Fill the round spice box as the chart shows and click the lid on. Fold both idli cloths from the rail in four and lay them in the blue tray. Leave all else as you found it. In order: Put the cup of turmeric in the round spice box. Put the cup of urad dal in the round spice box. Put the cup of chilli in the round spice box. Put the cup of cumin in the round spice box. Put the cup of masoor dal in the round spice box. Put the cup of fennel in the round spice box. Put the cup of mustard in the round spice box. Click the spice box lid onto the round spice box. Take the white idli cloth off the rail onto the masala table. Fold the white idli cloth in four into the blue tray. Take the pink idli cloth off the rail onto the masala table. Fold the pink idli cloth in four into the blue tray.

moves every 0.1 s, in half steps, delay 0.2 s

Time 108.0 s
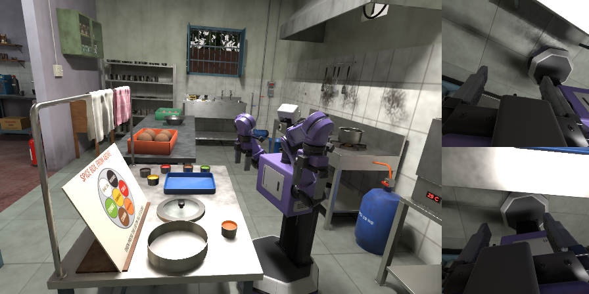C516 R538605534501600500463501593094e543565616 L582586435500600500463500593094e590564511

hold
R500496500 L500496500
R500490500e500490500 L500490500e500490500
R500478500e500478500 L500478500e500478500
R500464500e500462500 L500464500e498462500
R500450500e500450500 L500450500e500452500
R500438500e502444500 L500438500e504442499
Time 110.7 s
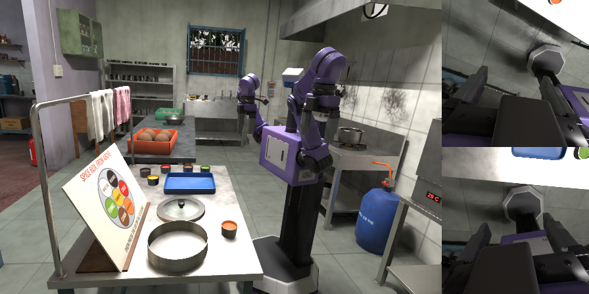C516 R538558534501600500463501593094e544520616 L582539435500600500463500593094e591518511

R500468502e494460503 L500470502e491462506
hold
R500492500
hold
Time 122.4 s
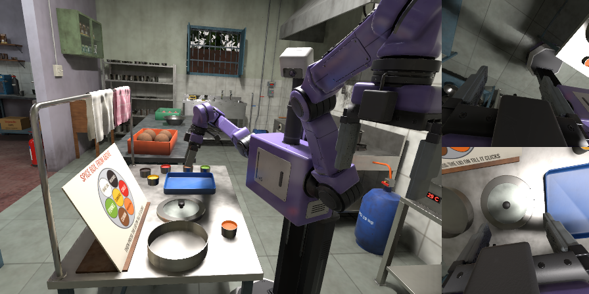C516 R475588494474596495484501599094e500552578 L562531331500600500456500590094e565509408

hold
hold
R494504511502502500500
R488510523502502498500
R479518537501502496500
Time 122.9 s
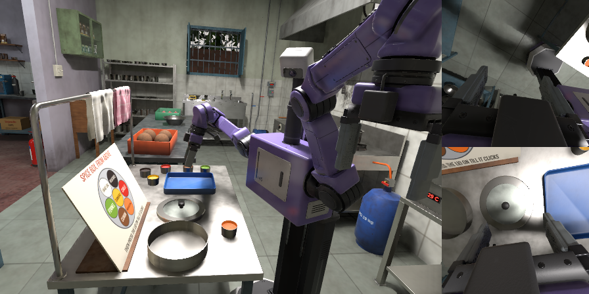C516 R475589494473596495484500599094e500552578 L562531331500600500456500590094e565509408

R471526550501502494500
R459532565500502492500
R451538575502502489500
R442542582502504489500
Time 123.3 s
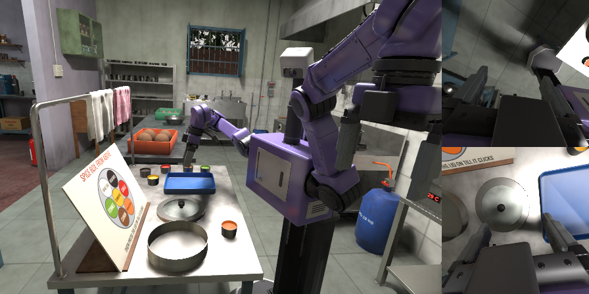C516 R473590498475597496485500599094e502557581 L562531331500600500456500590094e565509408

R437546585502504489500
R433550586504504489500
R431550585504504489500
R430552583504504487500
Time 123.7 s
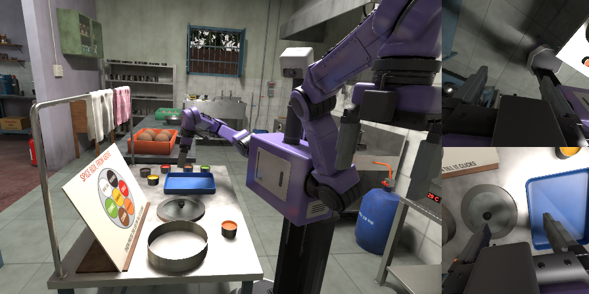C516 R464597511481598497487501599094e505570586 L562531331500600500456500590094e565509408

R428550579504504487500
R425550577502504489500
R425550575502502489500
R422550572502502491500
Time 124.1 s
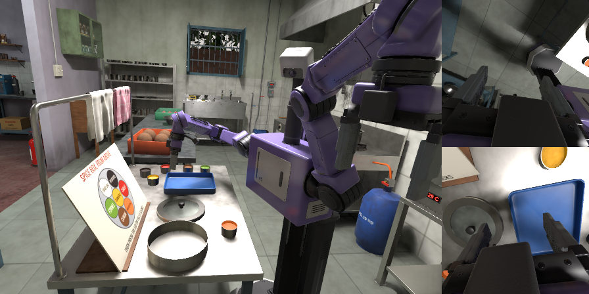C516 R453605524487599498489500599094e508577587 L562531331500600500456500590094e565509408

R419552568502502491500
R417550565502500491500
R416548561502500491500
R423544553
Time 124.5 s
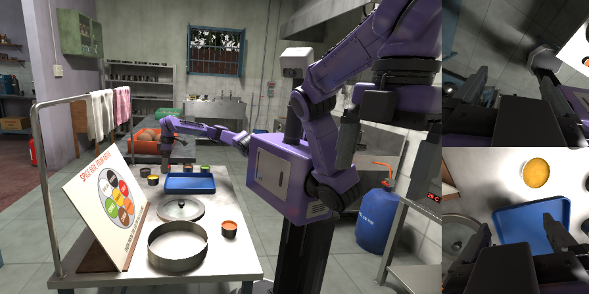C516 R442612534493600499490500599094e508576587 L562531331500600500456500590094e565509408

R431538546501500496500
R444530535502500498500
R454522525502500498500
R470514514
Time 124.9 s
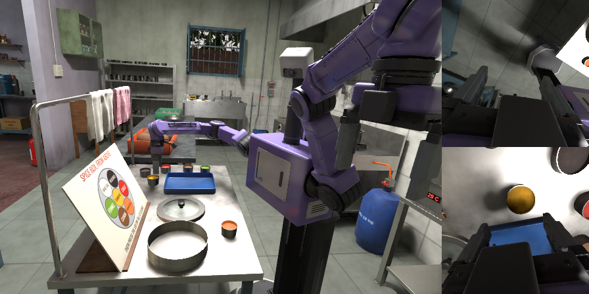C516 R429620544499600500490500599094e503569584 L562531331500600500456500590094e565509408

hold
hold
hold
hold
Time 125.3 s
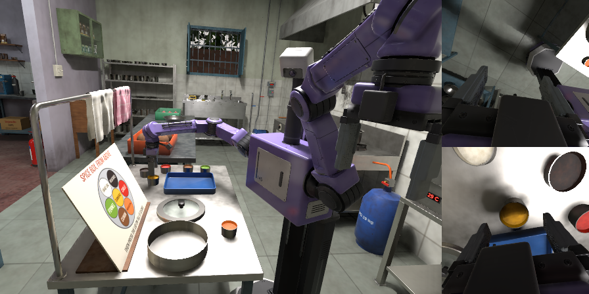C516 R423623547500600501490499599094e499565581 L562531331500600500456500590094e565509408

R500506500500500500495
R500516500498500500491
R502526500
R502534498498500500495
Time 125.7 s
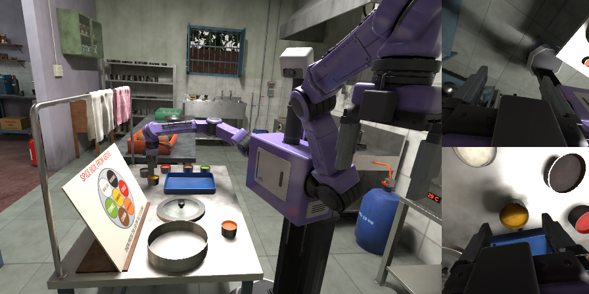C516 R423624547500600501490499599090e499565581 L562531331500600500456500590094e565509408

R504538497
R504540497500500500496
R504536497
R502530498
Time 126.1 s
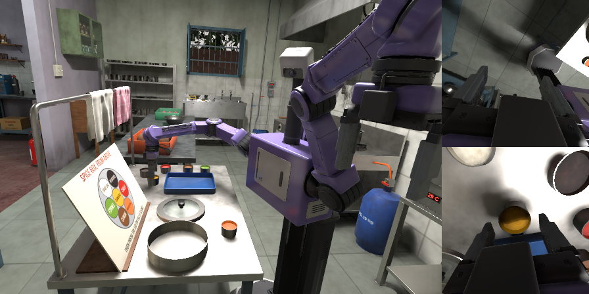C516 R423629547500600500490500599076e499566581 L562531331500600500456500590094e565509408

R502520498
hold
hold
R500500500
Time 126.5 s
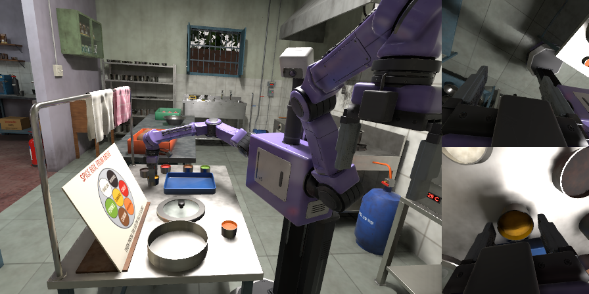C516 R423634546500600500490500599076e499567581 L562531331500600500456500590094e565509408

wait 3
R500500500500500500497
hold
R500500500500500500497
hold
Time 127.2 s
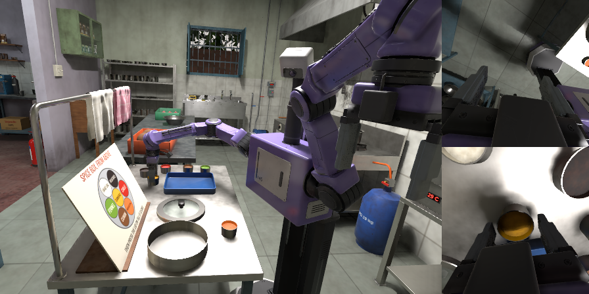C516 R423634546500600500490500599073e499567581 L562531331500600500456500590094e565509408

R500500500500500500497
hold
R500500500500500500497
hold
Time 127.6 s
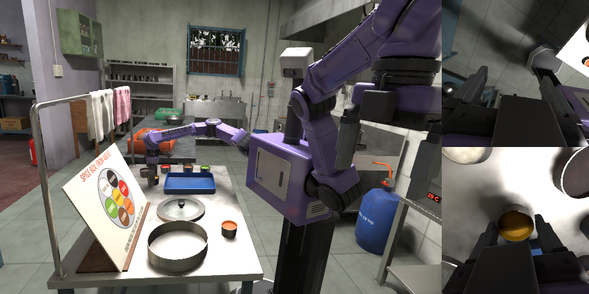C516 R423634546500600500490500599067e499567581 L562531331500600500456500590094e565509408

R500498500500500500497
hold
R500498500500500500497
hold
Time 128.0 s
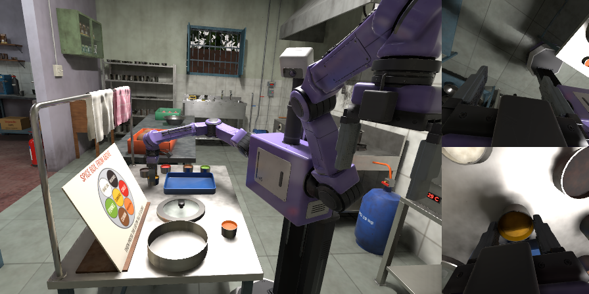C516 R423634546500600500490500599062e499567581 L562531331500600500456500590094e565509408

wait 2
R502486500
R502472500
R504456497
R504446497
R509442494
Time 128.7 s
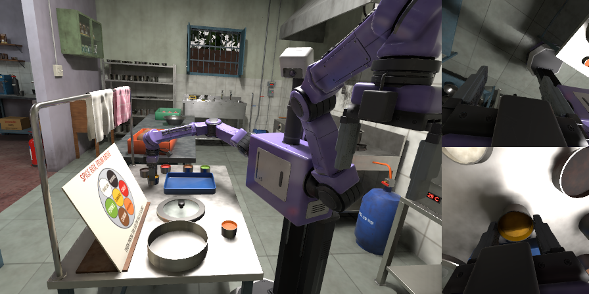C516 R423632546500600500490500599062e499567581 L562531331500600500456500590094e565509408

R516444489500498500500
R534448475500496500500
R553450455500494500500
R575456433500494500500
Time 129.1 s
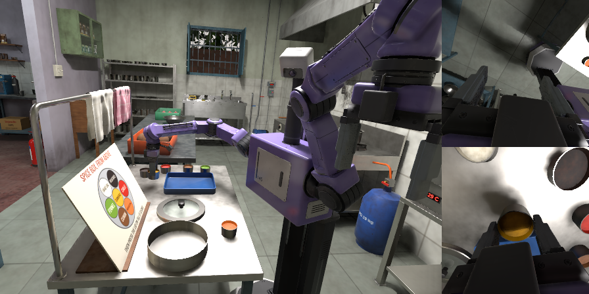C516 R424624545500600500490500599062e500566582 L562531331500600500456500590094e565509408

R587462414500492500500
R591472403500492500500
R586480398500490498500
R582490395500490498500
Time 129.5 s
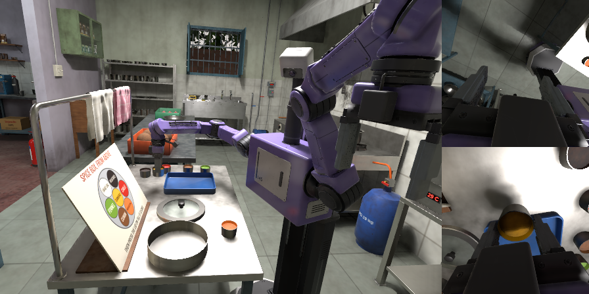C516 R434617537499600500487500599062e504570584 L562531331500600500456500590094e565509408

R577494392500488498500
R576496386500488498500e473450475
R573496382500488498500e465440464
R570498379500488498500
